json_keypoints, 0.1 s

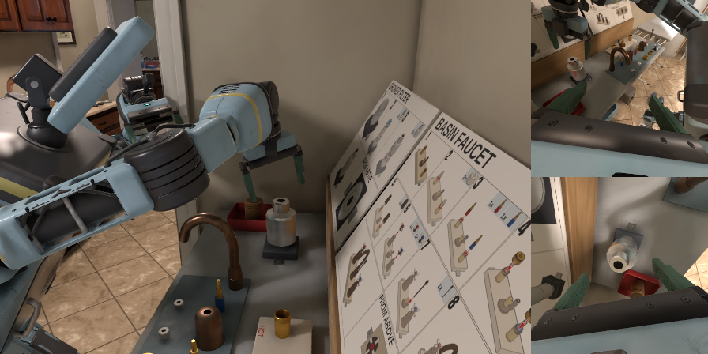R 582 51 172, 19 11 -97, -95 -22 -21, 110. L 310 201 260, 34 -80 -50, -94 -31 -14, 110. Camera 469 -788 503, 10 94 -34, 99 -11 -2
{"right": {"points": [558.7, 37.3, 289.1, 643.6, 65.3, 186.0, 520.0, 36.3, 158.3]}, "left": {"points": [268.6, 296.6, 320.0, 248.7, 180.5, 251.2, 370.8, 221.3, 269.7]}}

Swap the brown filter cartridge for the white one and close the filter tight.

{"right": {"points": [540.1, 25.1, 297.6, 629.8, 66.2, 203.3, 514.1, 22.1, 163.6]}, "left": {"points": [268.8, 296.6, 320.0, 248.9, 180.5, 251.1, 370.9, 221.4, 269.6]}}
